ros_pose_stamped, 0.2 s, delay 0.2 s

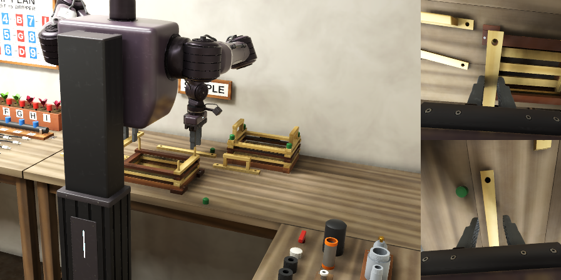R 541 -26 841, 1 0 -100, -100 -1 -1, 41. L 284 109 926, 0 0 -100, 2 -100 0, 21. Base. Camera -1244 -744 1535, 89 33 -33, 36 -93 4
right_pose: {position: {x: 0.5408, y: -0.0258, z: 0.8410}, orientation: {x: -0.712, y: 0.702, z: -0.003, w: 0.001}}
right_gripper: {position: 0.0408}
left_pose: {position: {x: 0.2840, y: 0.1093, z: 0.9258}, orientation: {x: -1.000, y: -0.009, z: -0.002, w: 0.000}}
left_gripper: {position: 0.0208}
base: {forward: 0.0000, left: 0.0000, turn_left: 0.000}

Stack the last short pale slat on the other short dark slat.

right_pose: {position: {x: 0.5401, y: -0.0261, z: 0.8412}, orientation: {x: -0.712, y: 0.702, z: -0.003, w: 0.001}}
left_pose: {position: {x: 0.2844, y: 0.1088, z: 0.9189}, orientation: {x: -1.000, y: -0.005, z: 0.003, w: 0.000}}
left_gripper: {position: 0.0008}
base: {forward: -0.0001, left: 0.0001, turn_left: 0.000}
